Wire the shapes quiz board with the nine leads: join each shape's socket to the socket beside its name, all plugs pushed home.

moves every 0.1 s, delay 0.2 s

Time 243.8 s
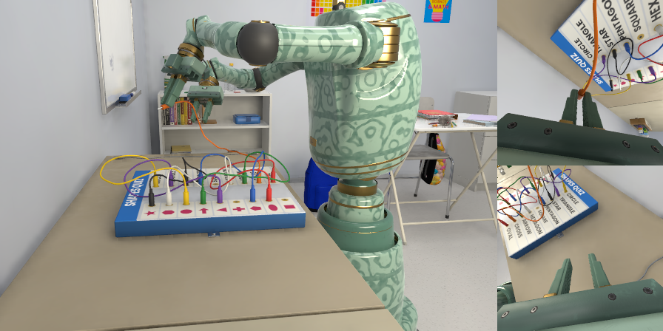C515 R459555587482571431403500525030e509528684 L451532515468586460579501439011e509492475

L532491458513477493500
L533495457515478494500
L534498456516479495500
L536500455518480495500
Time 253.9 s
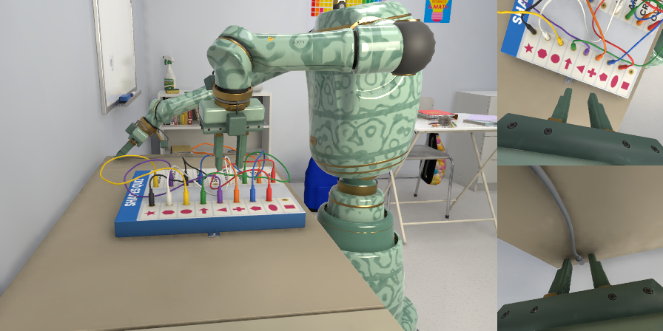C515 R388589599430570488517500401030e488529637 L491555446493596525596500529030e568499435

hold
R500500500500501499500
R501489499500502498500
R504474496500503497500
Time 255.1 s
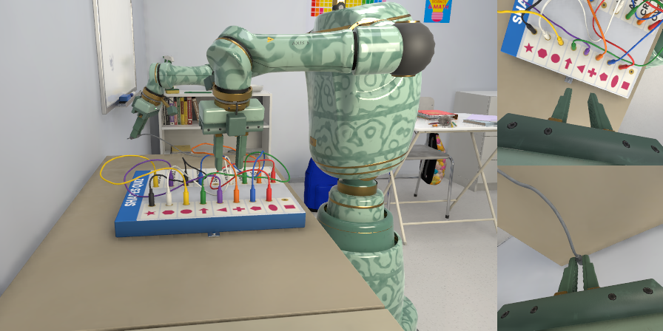C515 R413565579460591508476499403010e483518628 L491555446493597525596499529030e568500435

R543489471493520483500
R542492471491520483500
R539496470490520484500
R536498468489520485500
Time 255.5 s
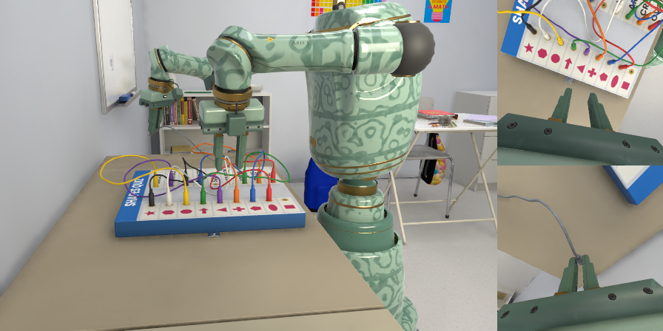C515 R431560566487599507448499414010e483515619 L491555446493597525596499529030e568500435

R533499467488519486500
R533499466487520486500
R533499465486520487500
R534499466485519489500
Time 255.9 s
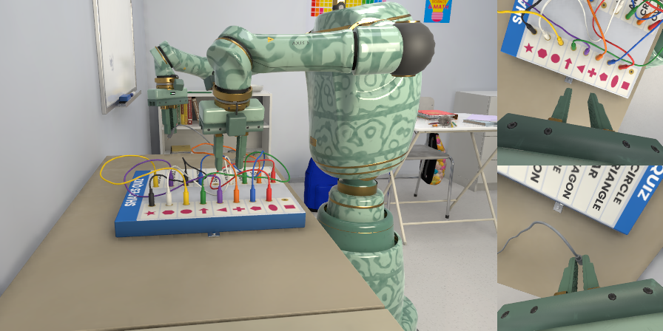C515 R446560552508599490425499434010e484516615 L491555446493597525596499529030e568500435

R537500466484520490500
R539500467484520491500
R541501465484519493500
R541505464483519494500
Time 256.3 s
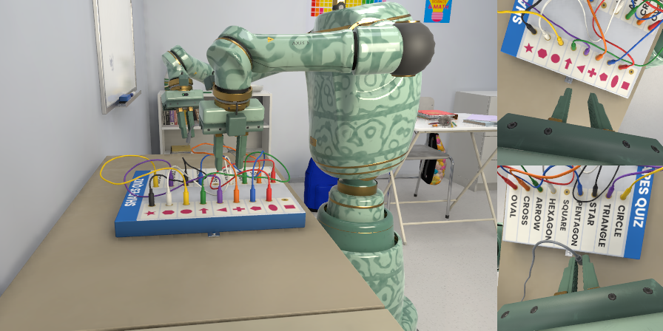C515 R462560537516592464408500460010e487526619 L491555446493596525596499529030e568500435

R536516465483519495500
R529526466483518497500
R517525460485516499500
R506519454487513500500
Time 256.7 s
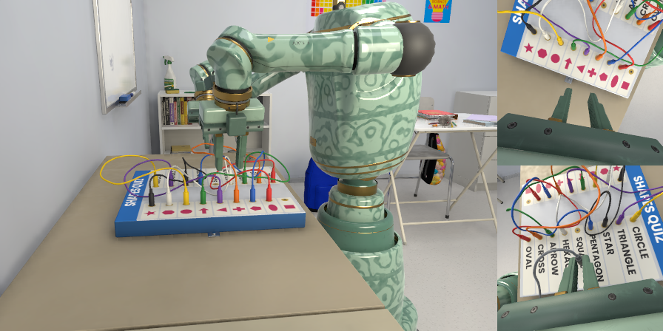C515 R478567522508579439401501487010e496542621 L491555446493596525596499529030e568500435

R501510458492507500500
R500503469
R499500483500501501500
hold
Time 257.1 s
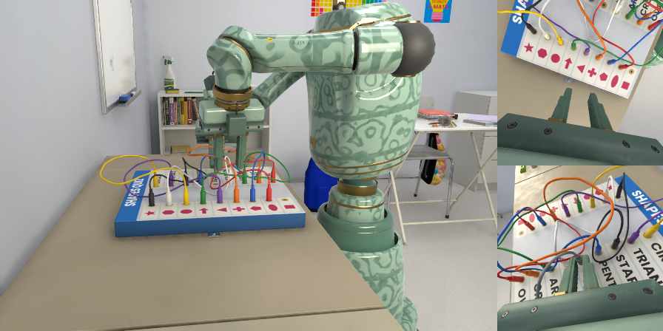C515 R480572504502571429400501499010e503547610 L491555446493597525596499529030e568500435

hold
hold
hold
hold
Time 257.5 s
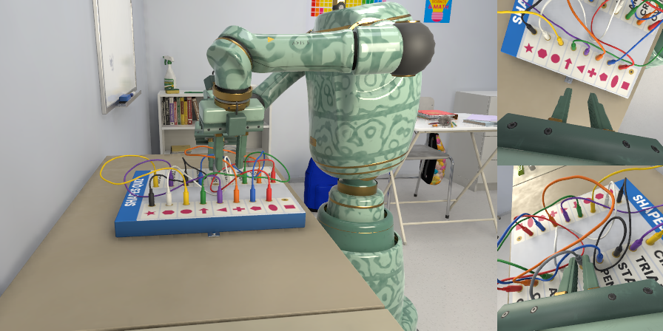C515 R479572503501571429400501500010e503547609 L491555446493597525596499529030e568500435

R501504501
R501508501
R500508501
R500506501
R501505501
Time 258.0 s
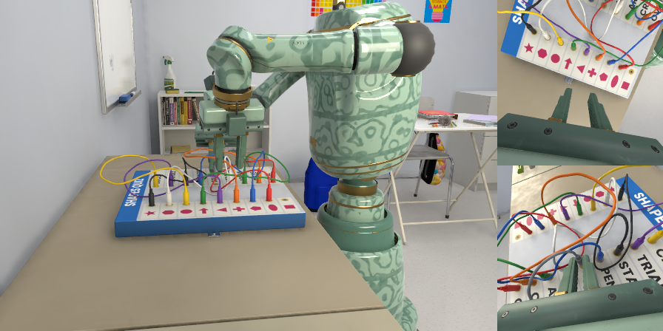C515 R480574503501571429400501500010e504548609 L491555446493597525596499529030e568500435

R501505500
hold
hold
hold
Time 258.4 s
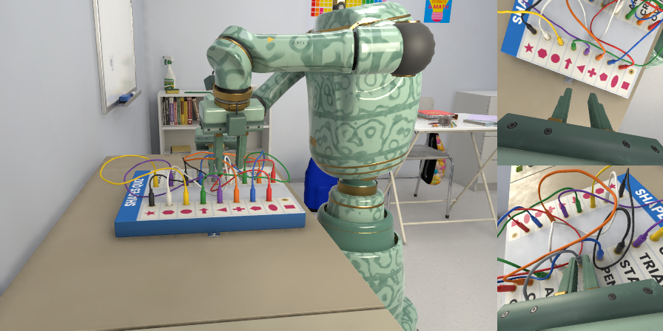C515 R479576503500570429400500500010e504549609 L491555446493597525596500529030e568500435

hold
R500507501
R500511501
R501513500
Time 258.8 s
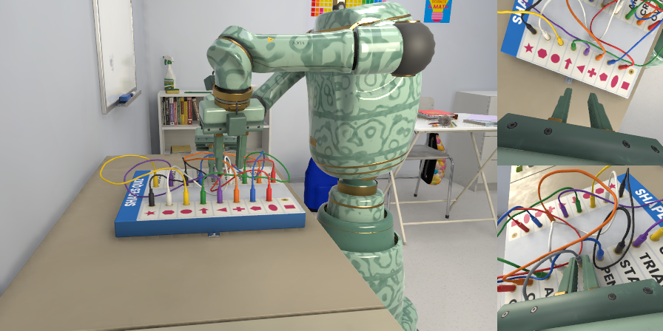C515 R479576503500570429400500500010e505549609 L491555446493597525596499529030e568500435

R501514500
R500514500
R500512500
R501504501
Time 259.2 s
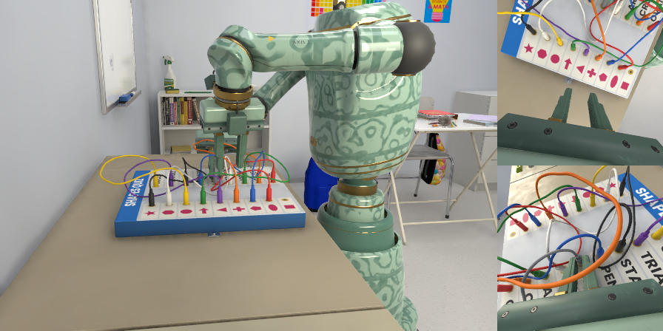C515 R479578503500569428400500500010e505550610 L491555446493597525596500529030e568500435

R501500501
R501501500
R501503500
hold
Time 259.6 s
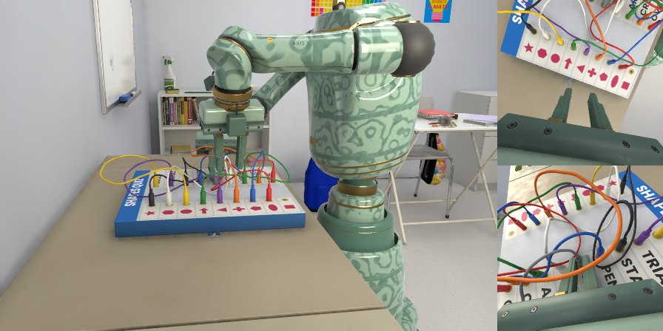C515 R479578503500570429400500500010e505549609 L491555446493596525596499529030e568500434

hold
hold
R500503500501500500512
hold
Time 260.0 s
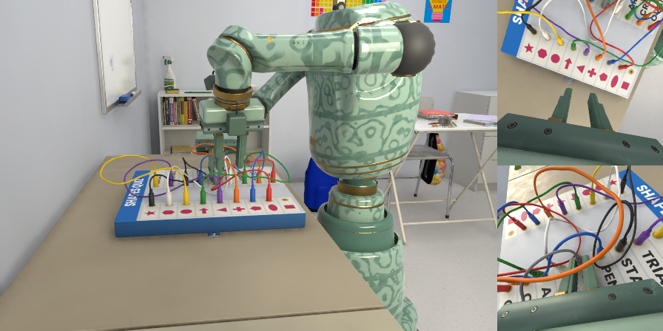C515 R479578503500570429400500500010e505549609 L491555446493597525596499529030e568500435

hold
R501499500
R501497502
R501491509
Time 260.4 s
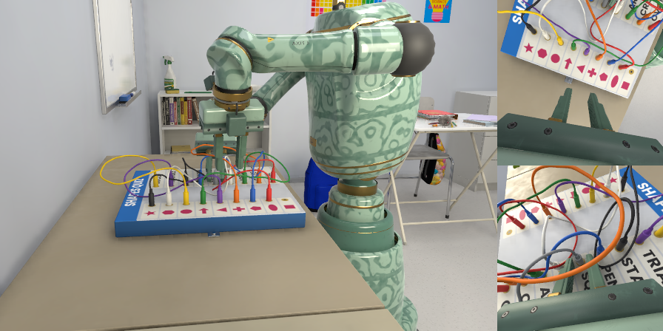C515 R479579503500571429400500500022e505549609 L491555446493596525596499529030e568500435

R501481516
R505469519
R511458518
R516453513
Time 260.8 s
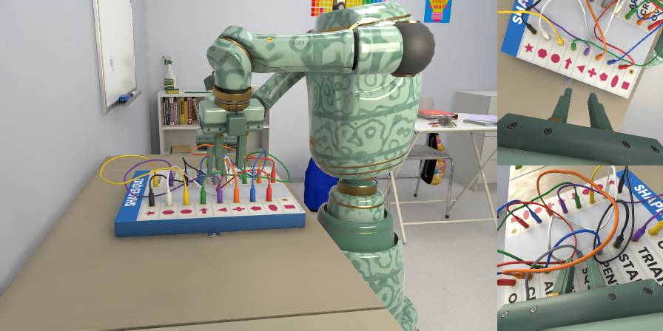C515 R480573508500571429400500500022e503549615 L491555446493596525596499529030e568500435

R519450508500499500508
R523450505
R527453503
R535462503
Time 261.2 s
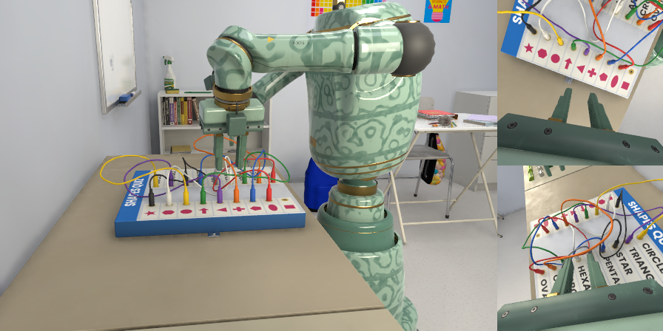C515 R487552513500570429400500500030e496542617 L491555446493596525596499529030e568500435

R543473504e496490493
R548485505e501497492
R548495506e502501492
R539499505e502502493
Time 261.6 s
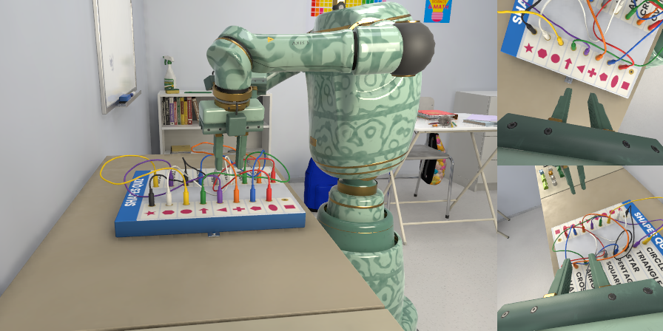C515 R503538515500570429400500500030e494537615 L491555446493596525596499529030e568499435

R528500503e502500493
R516500502e502499496
hold
hold
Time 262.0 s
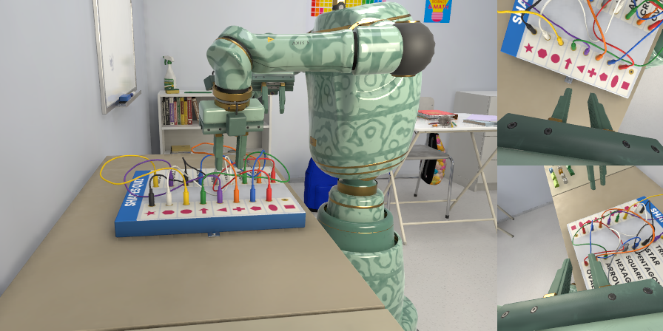C515 R518537517500570429400500499030e494537612 L491555446493596525596499529030e568500435

hold
hold
B499500502
B495501513
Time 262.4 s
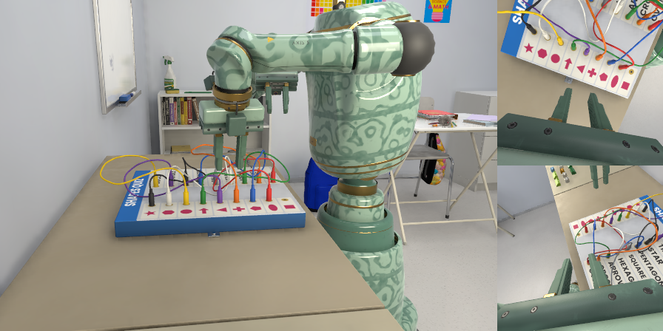C515 R519537517501571429400500499030e495537612 L491555446493596525596499529030e568499435

B488502531
R503499499 B482503547
L503499499500500501500 B478503556
B477503559
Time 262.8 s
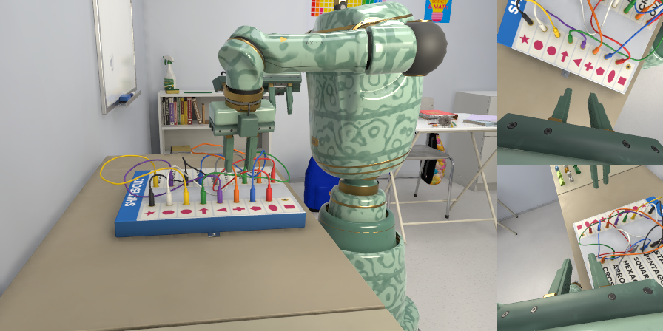C515 R526538513505571429400500493030e497537604 L503555440492597525593499535030e584499433

B479502552
B484502539
B492501522
hold
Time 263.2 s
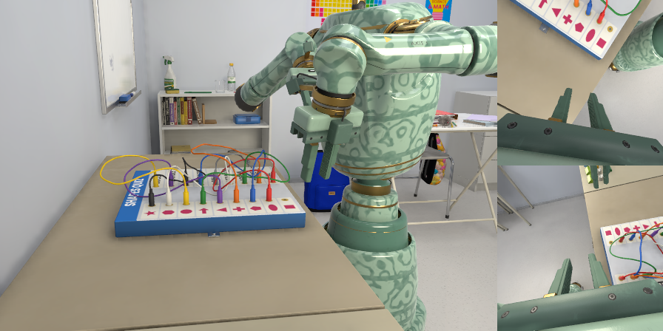C515 R548537504517571431403500476030e502537590 L537555428487596523586500551030e616499435

hold
hold
hold
hold
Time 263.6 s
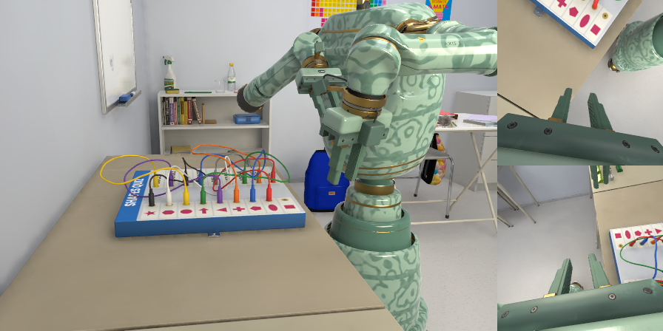C515 R550537503519571432403500474030e502537589 L541555427486597522585500553030e618500435

hold
hold
hold
R489500510 L499488509499496500500
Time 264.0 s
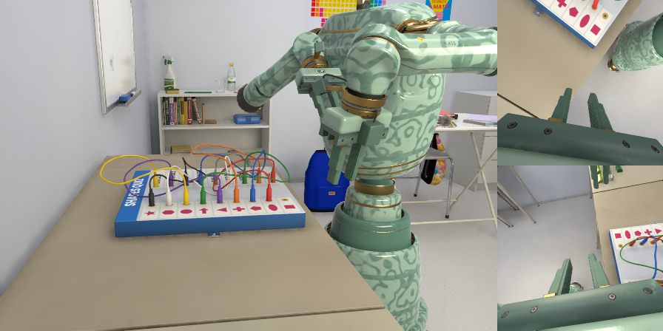C515 R550537503519571432403500474030e503537589 L541555427486597522585500553030e618499435

R476500520 L496476518499490499500
R465499530 L493466528498484498500
R457499536e484503550 L491462536497479498500
R452500538e488503555 L491468543497476498500
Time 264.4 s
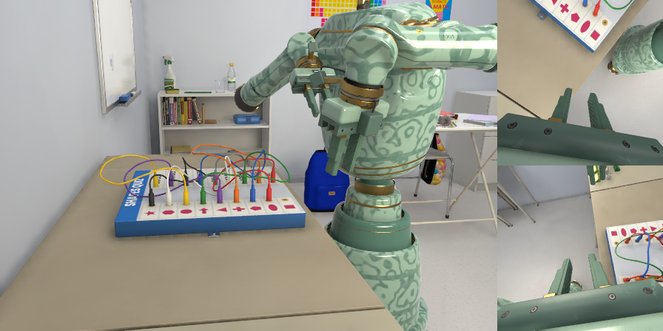C515 R543537509519570431403500474030e497537599 L540548432485597520579500561030e619498435

R450500538e491500555 L490478548497474497500
R448500536e495497553 L489485549498474496500
R448501535e498495549 L488490548498474495500
R451500538e501494548 L489493548498475495500
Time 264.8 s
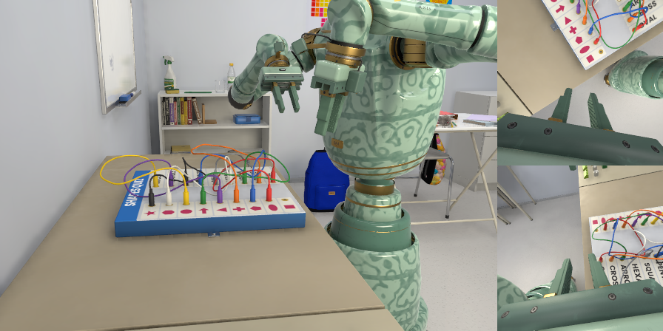C515 R521537525518570431404500474030e493538623 L535536451483598509551501586030e613494435

R454500541e505493547 L490495548499475495500
R456503543500500499500e508494544 L490496547499474494500
R456507543e511495540 L490497546500474493500
R455511541e511496533 L489499546501475493500
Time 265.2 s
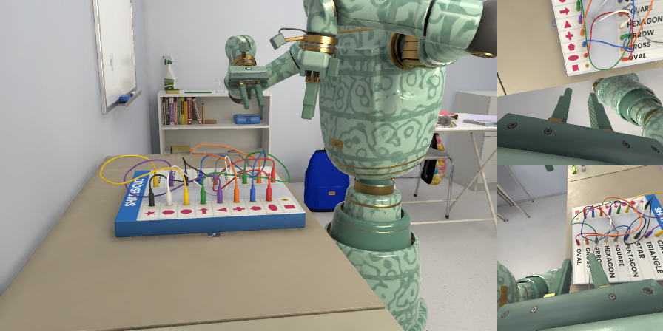C515 R499537542519570431404500474030e495535644 L530533473489599501514501599030e595488436

R455514538e511497526 L490499546501475493500
R455519537e510499520 L490500547502475493500
R455521537e508499514 L490501548503475493500
R457523536 L489503548503475492500
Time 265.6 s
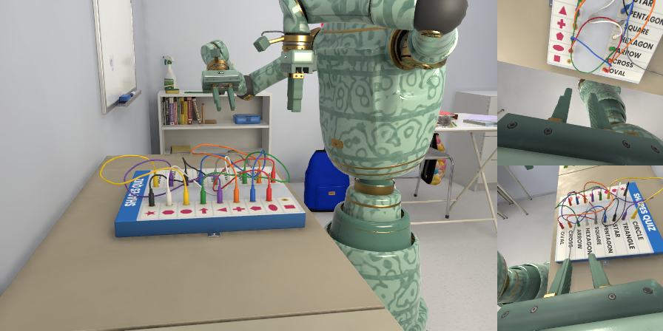C515 R479543560519570431404500473030e499534657 L525533493501600500476501597030e574479444

R460522533 L489504549504475492500
R468518526 L489507550506476493500
R476513519 L489509551508476493500
R488507510 L488511552509476493500
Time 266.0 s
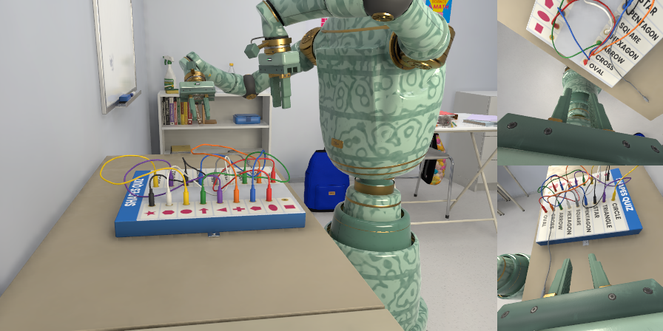C515 R460553575519570431404501473030e501534659 L520534515512599507442501581030e558475457

L488514553510476493500
L488518554511477493500
L488521554512479494500
L488524553512480495500
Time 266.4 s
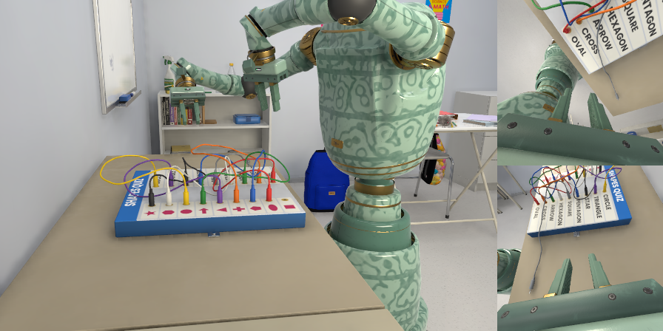C515 R455555579519570432404500474030e501533659 L514540539518595525416501555030e546479468

L488528553513481496500
R500499500 L488531551513483497500
L489533549513484498500
L489534548513485499500
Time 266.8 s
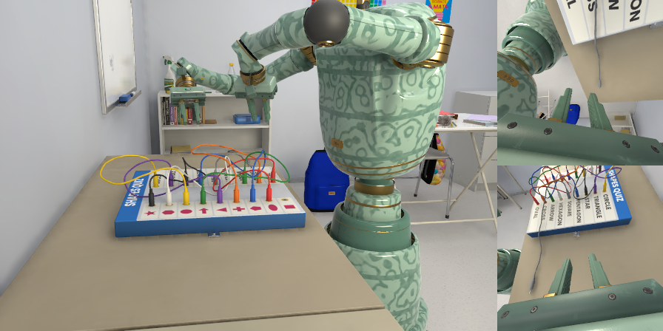C515 R455555579519571432404500474030e500533659 L508552562515587546404502529030e538492478

L489535546512487500500
L489536545512489500500
L490535540511491500500
L493532527507493501500
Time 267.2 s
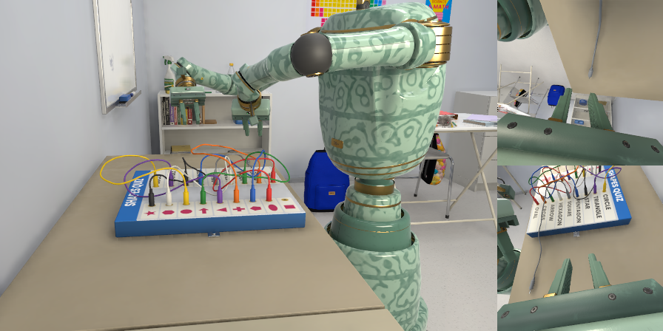C515 R455555578519571432404500474030e500533659 L503568583507577563400501509030e535509489

L496526514504496502500
L498516505
hold
L500500499
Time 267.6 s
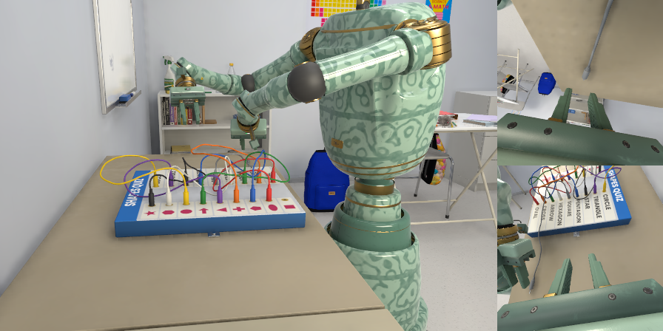C515 R455555579519571432404500474030e500533659 L501580594501571571400501501030e536520495

hold
L500501499
L499510497500499500500
L499518496
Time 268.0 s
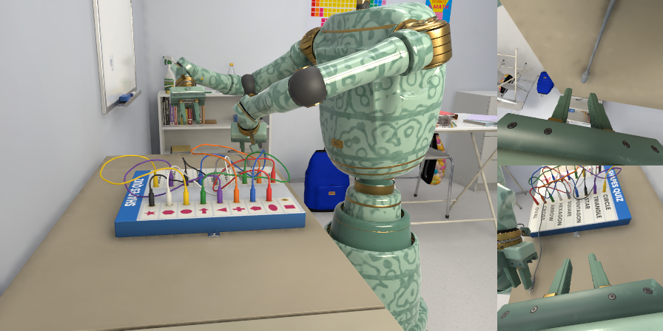C515 R455555579519571432404500474030e500533659 L500581594500571571400500501030e536521495

L500519497
L500516499500500500500
L500509500
hold
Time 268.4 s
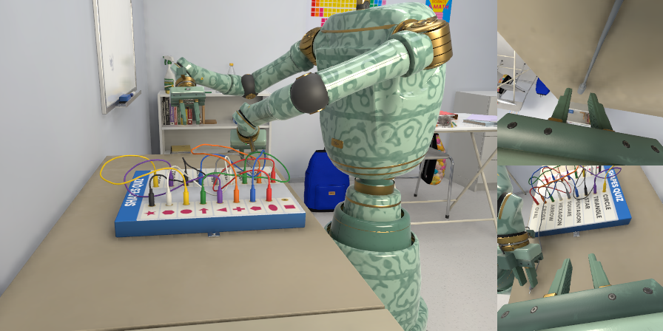C515 R455555578519571432404500474030e500533659 L500588592500571571400500500030e538526496

hold
L500502500499500500471
hold
hold
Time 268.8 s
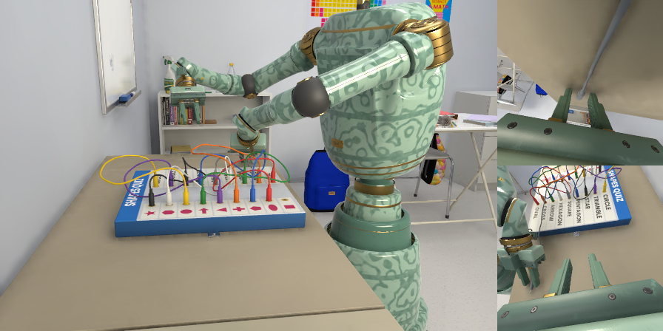C515 R455555578519571432404500474030e500533659 L500589592500570571400500500028e538526496

L503502501500500499500
L503500501
L502488499499503500500
L502473496498506500500
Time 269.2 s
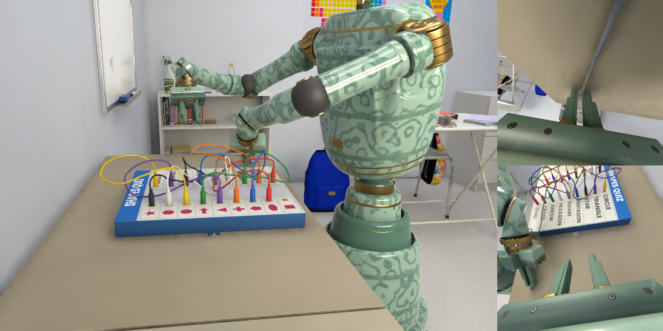C515 R455555578519571432404500474030e500533659 L499589592500571571400500500010e538526496

L503460486495513500500
L505456475492521501500
L506456470491525502500
L507460469491525502500
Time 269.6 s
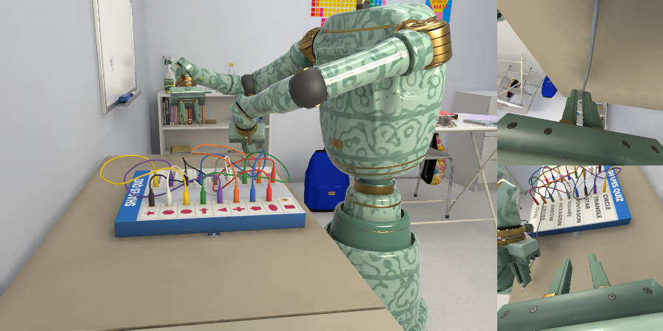C515 R455555579519571432404500474030e500533659 L501576588509575566401500514010e535515493

L507462468491526503500
L507464468492526504500
L507465469492526505500
L507467468492525506500
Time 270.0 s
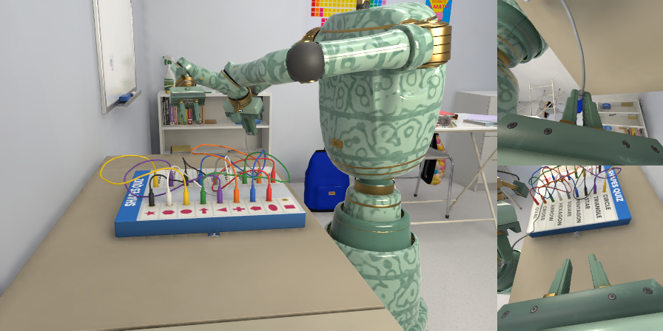C515 R455555579519571432404500474030e500533659 L504559574527583548414499550010e533502491

L507469468492525507500
L508471467493525508500
L508473465494525509500
L508476464494525509500
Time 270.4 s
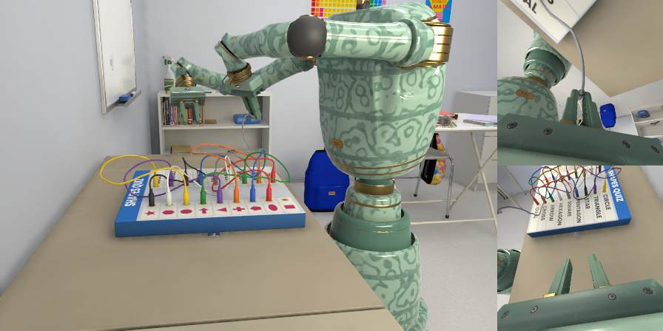C515 R455555578519571432404500474030e500533659 L507545560532591526439499579010e534489488

L508478461495525510500
L509480460496524511500
L509482458497524511500
L510485457498524511500
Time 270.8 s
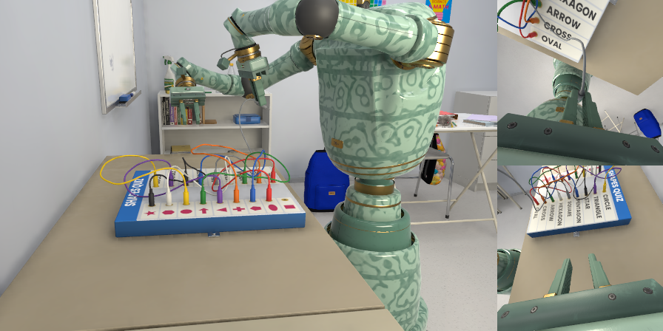C515 R455555579519570432404500474030e500533659 L511535544523597508472499596010e540481478

L510488456499524512500
L510491454500523513500e531512456
L511494452502523513500e537521454
L511496450503523513500e544526455
